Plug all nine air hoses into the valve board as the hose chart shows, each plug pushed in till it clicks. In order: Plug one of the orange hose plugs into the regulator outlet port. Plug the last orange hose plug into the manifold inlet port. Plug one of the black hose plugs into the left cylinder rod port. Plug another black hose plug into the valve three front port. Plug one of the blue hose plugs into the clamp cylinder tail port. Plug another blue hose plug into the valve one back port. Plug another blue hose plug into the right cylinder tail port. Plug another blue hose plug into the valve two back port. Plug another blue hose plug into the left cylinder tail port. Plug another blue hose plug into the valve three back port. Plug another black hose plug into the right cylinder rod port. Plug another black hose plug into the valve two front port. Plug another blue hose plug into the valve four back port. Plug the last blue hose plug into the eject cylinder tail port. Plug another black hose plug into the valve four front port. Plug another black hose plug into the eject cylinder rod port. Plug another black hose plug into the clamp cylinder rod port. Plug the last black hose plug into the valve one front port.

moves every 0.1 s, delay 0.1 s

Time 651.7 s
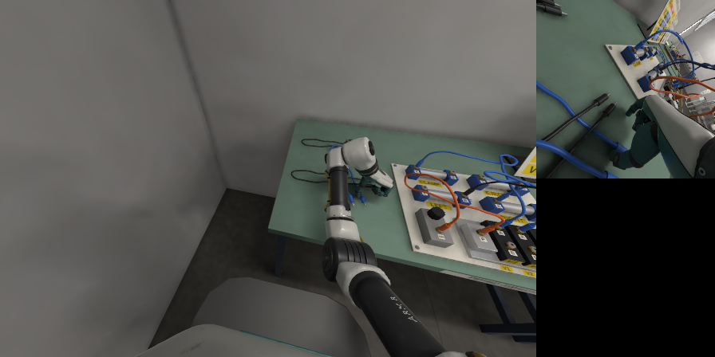C550 R592638344501598479600500507047t516504623i515589624m506544574r490540566l479539560e544610277 E512548

R507498499
R508498500
R508498500
R507498500
hold
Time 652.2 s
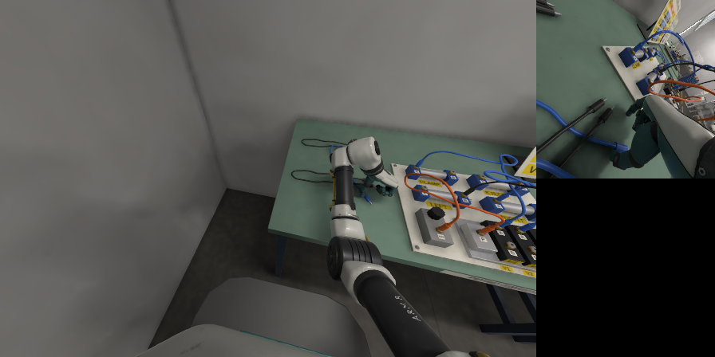C550 R596638344501598480600500507047t516504623i515589624m506544574r490540566l479539560e546609278 E512548

R501498499
hold
hold
hold
R496500499t500502498i500497495
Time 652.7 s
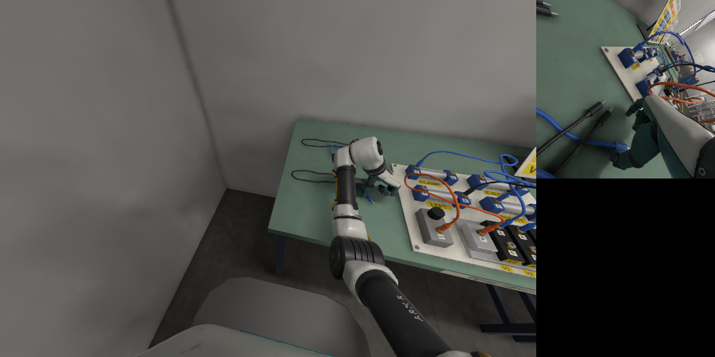C550 R597638344501598480600500507047t516504623i515589624m506544574r490540566l479539560e547609278 E512548

R494503498t501509492i501488484
R493504497t500512484
R493504497t500511486i501491490
R492504497t500509492i501491497
R493503497t501509498i501494500
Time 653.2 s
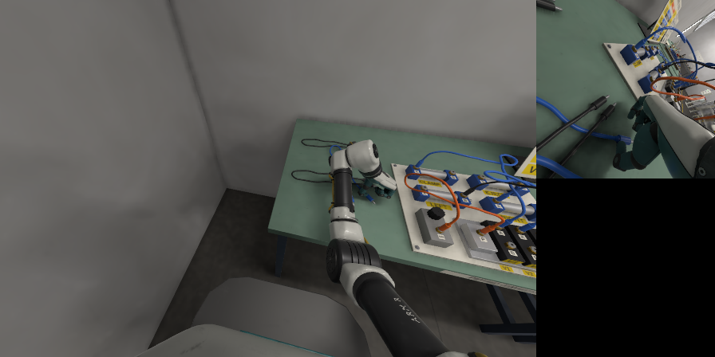C550 R595641343501598480600500507026t516518607i516575608m506544574r490540566l479539560e546610277 E512548

R494501497t501504499i501495500
R495500498t500501500i500496500
R494499498499500499500i500497500
R494498498t500502500
R494498497t501504500
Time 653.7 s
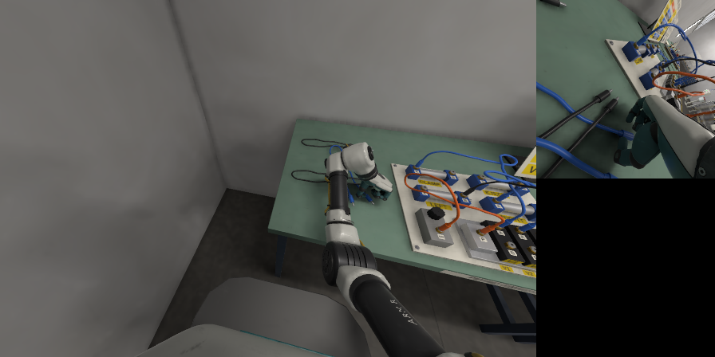C550 R592642342502598479600500507017t516523607i517567608m506544574r490540566l479539560e543611275 E512548

R494499497t501505499i501494498m500500499r500500499l500500499
R495499497t500502500i500499500m500499500r499500500l500499500
R496498498i500501500l501500500
R497498499m500500501l500500501
R498498499
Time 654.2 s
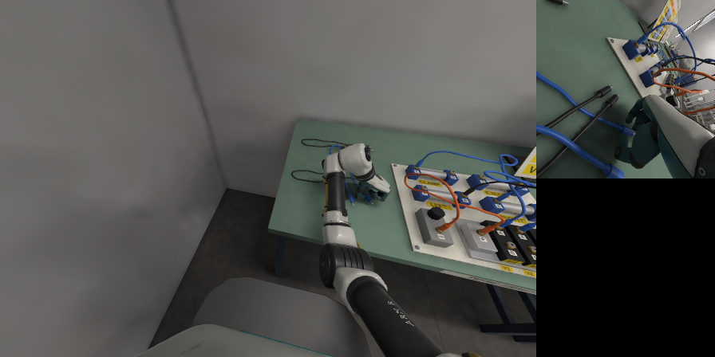C550 R590642341502598479600500508012t517527606i518566607m506543574r490540566l479539560e542612275 E512548

Rr501500500
hold
R499499500500497500500t501505500i501495500l501500500
R498501500499486500500
R496502501497476500500i500495500
R497501500498482499500t500502500i500495500
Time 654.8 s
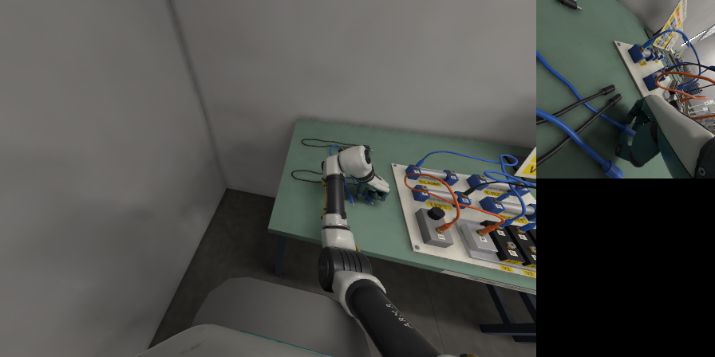C550 R589643341505597478598500521006t518531607i518562608m506543575r491540566l479539560e541613273 E512548

Ri500495500
R499499499500499500500t500502500i501495500
Rt500503498i500497498m500500499l500500499
Rt501512493i502490493m500500497r500500497l500500498
Rt503519488i504483488l500500497
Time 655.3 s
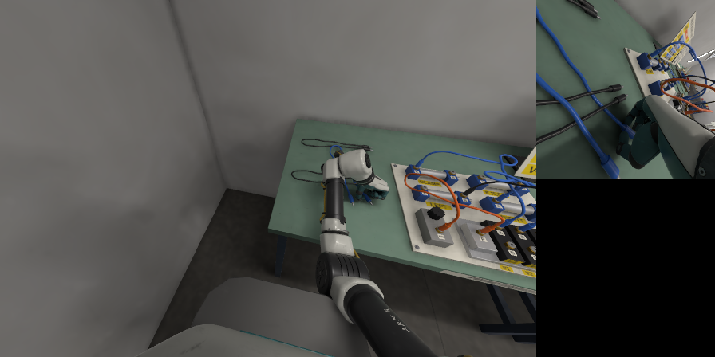C550 R589643342508597477595500532003t518533606i518558607m507543574r491540566l479539560e540615270 E512548

Rt503520488i504482488m500500497r500500497
Rt502520489i504480487m500500497r500500497l501500497
R499498500m500500497
Rt501515492i503483490m500500497r499500497l501501498
Rt502513493i503485491m500500497r499500497l500500498
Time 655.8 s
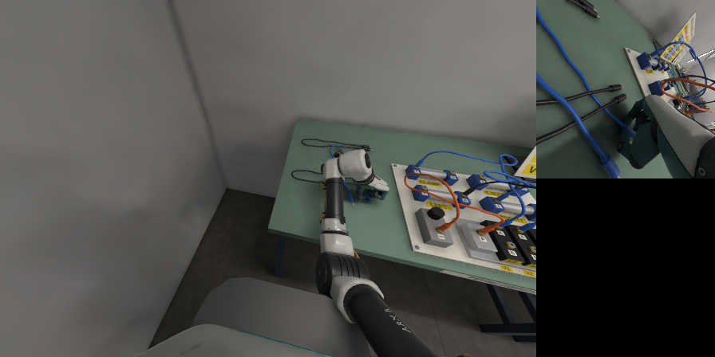C550 R589643342508597477595500532000t517535605i519557607m507544569r491540561l479539555e540616271 E512548

R499497499m500500497l500500498
R501490500m500500497r500501497l500500498
R504481501501500500500
R503470500m500501498l500501499
R501461498502502499500
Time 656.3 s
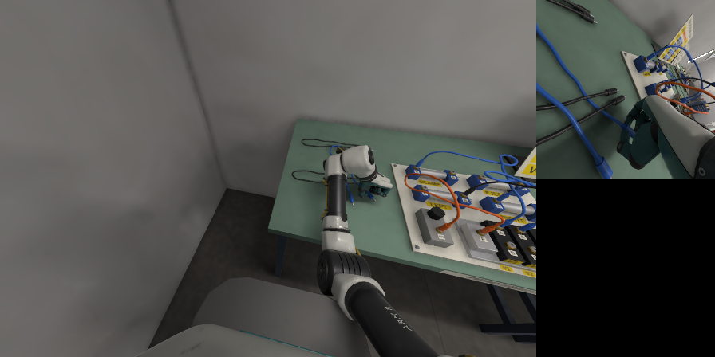C550 R591638342508597478595500532001t518535605i518557607m507544564r490541557l479540552e540615271 E512548

R506453498506509497500t502514493m500501498r500502499l500501499
R513449498510516494500
R518450498513521493500t502516492i504483489l500501499
R519455498515523493500t502518490i504481487
R520462498516523493500t503520489i505480486
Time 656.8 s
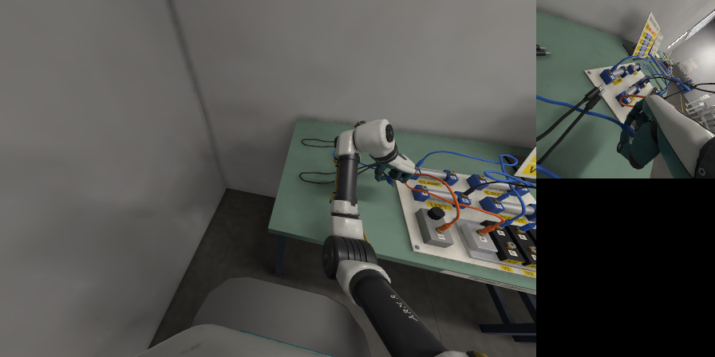C550 R597614342512599492599489507001t518535605i519557607m507545562r490542556l478541551e543609278 E512548

R521468497517523493500r499501500
R521476497517522493500
R522481498517522493500
R523485498518521492500
R524486498519520491500
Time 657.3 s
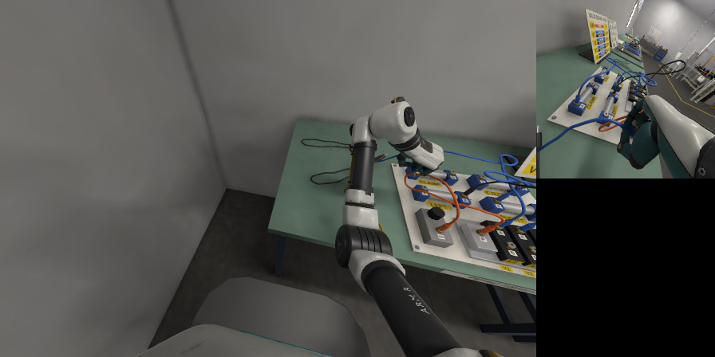C550 R610600342525596515590482461001t517535605i519557607m507545562r490543556l478542551e551604282 E512548

R525487499520519489500
R525488499520517487500
R524491499521515486500
R523494499521515485500
R521503499522514485500
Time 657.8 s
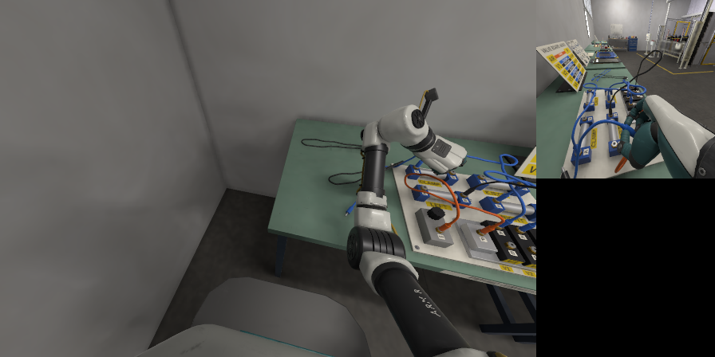C550 R625595343553577536568486428001t517535605i519557607m507545562r490543556l478542551e557604281 E512548

R518513499522513486500
R517528501520510487500
R517537504516506488500t504521488i505479486
R516539505510503492500
R513533506
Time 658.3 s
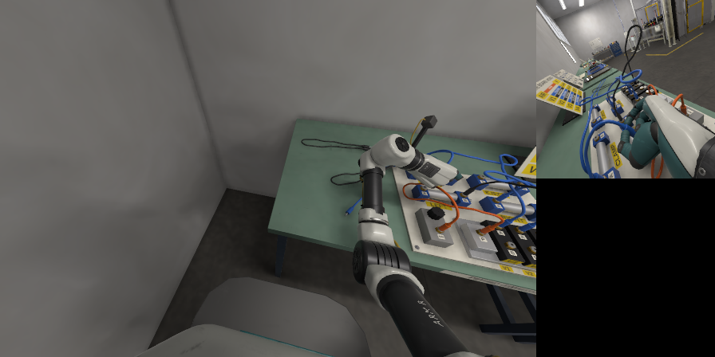C550 R636607345575548545552499415001t517535605i518557608m507545562r490543556l478542551e560610275 E512548

R508524506
R505517504500500501500
R502508501
hold
hold
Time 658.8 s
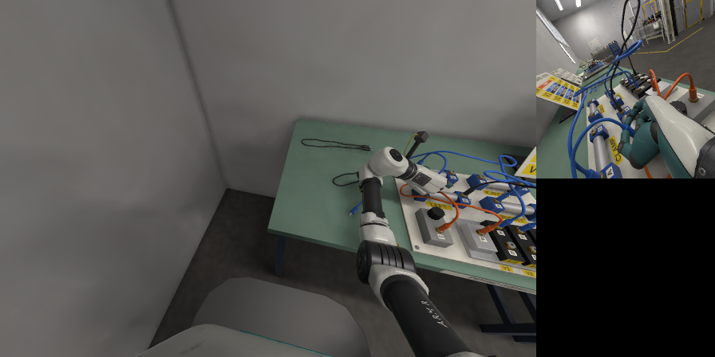C550 R640618347576547546552500414001t517535605i518557608m507545562r489543556l478542551e562609275 E512548

hold
hold
hold
hold
hold
R499502500
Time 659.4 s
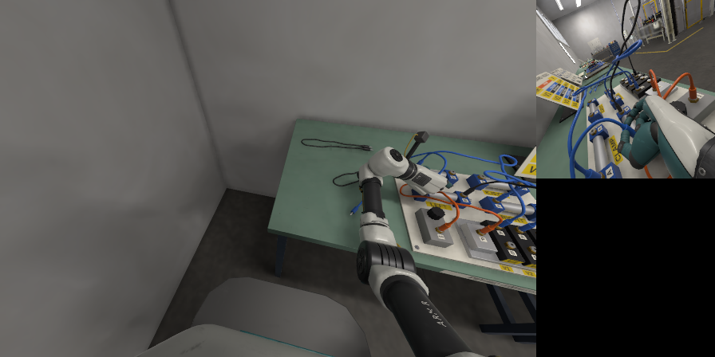C550 R640618347576547546552500414001t517535605i518557608m507545562r489543556l478542551e562609275 E512548

R499505500
R499507500
R499507499
R498506499
R498503499
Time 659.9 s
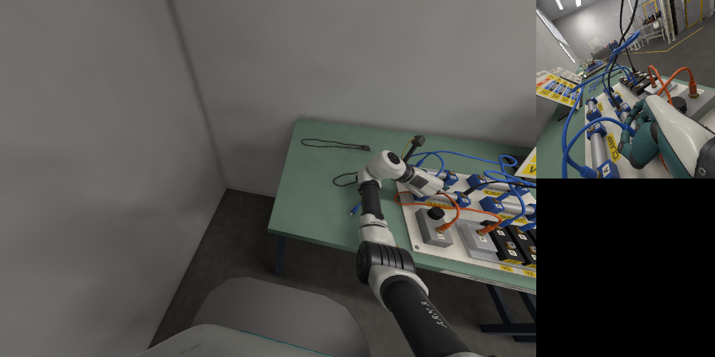C550 R640622347576547546552500414001t517535605i518557608m507545562r489543556l478542551e562609275 E512548

R497501499
R496501499
R495501499
R494501499
hold
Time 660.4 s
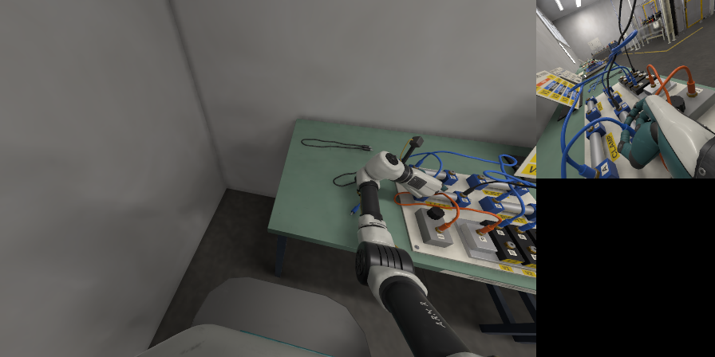C550 R639622347576547546552500414001t517535605i518557608m507545562r489543556l478542551e562610275 E512548

hold
hold
Rt504522487i505478484
R496501498
R494500495
R492500493
